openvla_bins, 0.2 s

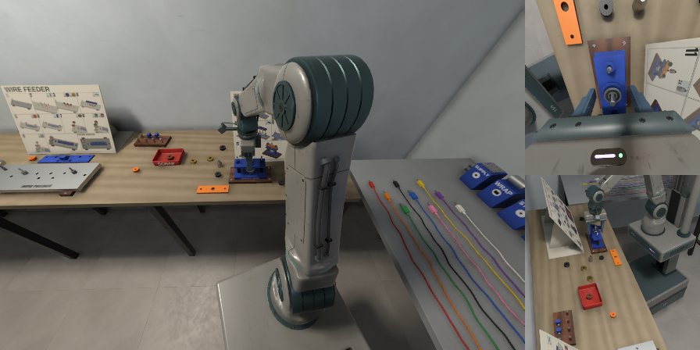R -50 -55 695, 0 68 73, -2 -73 68, 61. Camera 556, 0 -68 -73

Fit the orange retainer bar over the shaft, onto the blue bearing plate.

124 118 114 128 128 128 142
